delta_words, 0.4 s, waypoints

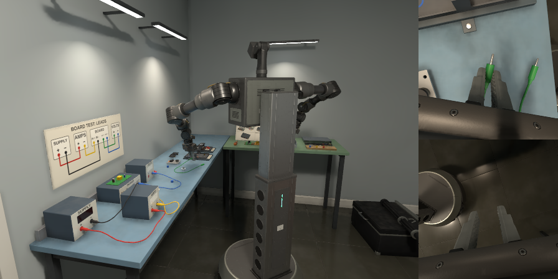R 639 469 1966, -31 94 10, 32 1 95, 30. L -140 575 1881, 18 96 23, 79 0 -62, 11. Base. Camera 630, 0 22 97, 100 1 0

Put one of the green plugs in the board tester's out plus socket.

R up 1 near 1 tipaway 0 L left 66 up 49 near 61 tipaway 3 ccw 17 tipright 1 close 11 B500500500
